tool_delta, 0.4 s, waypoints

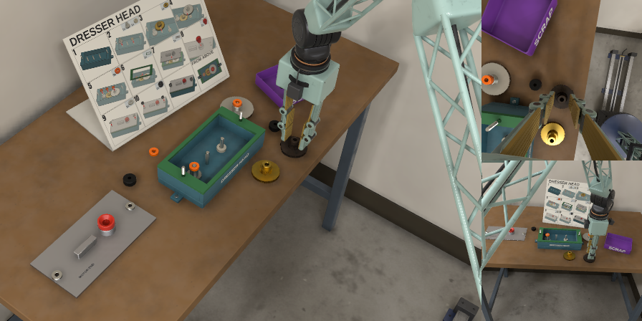R 224 1201 1173, 0 100 0, 82 0 -57, 40. Camera 1249, 5 74 67, 100 -7 0

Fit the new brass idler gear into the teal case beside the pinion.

R490499473500500500489
